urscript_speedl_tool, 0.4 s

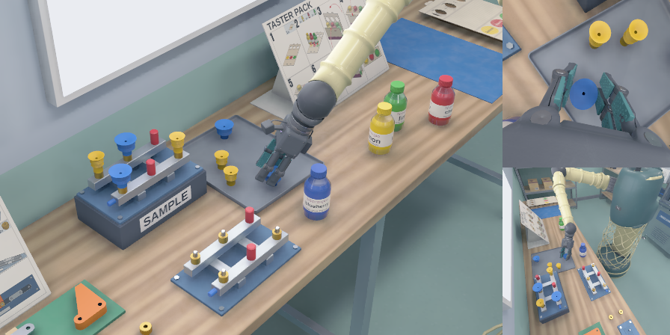R 44 1148 1467, -46 89 2, 4 0 100, 43. Camera 1996, 0 61 79, 100 0 0

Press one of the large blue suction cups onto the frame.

speedl(in_tool([0.034, -0.019, -0.048, 0.01, 0.00, -0.01]), a=5)
rq_move(162)
